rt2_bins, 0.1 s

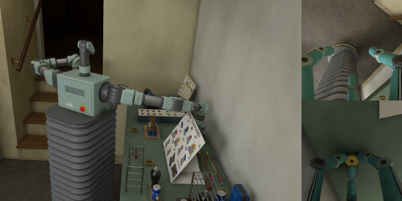R 508 -616 869, 1 0 -100, 19 98 0, 24, tips 0 -20 146, 18 10 147, -16 9 146. L 398 401 1049, 1 0 -100, 100 0 1, 81, tips 0 48 146, 42 -25 146, -42 -24 147. Base. Camera -1159 -1000 1779, 84 39 -36, 45 -89 8

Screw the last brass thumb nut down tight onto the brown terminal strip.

0 128 128 128 128 128 128 241 128 128 128 128 128 128 128 128 128 128 128 128 128 128 128 111 128 128 128 128 128 128 128 128 128 128 128 128
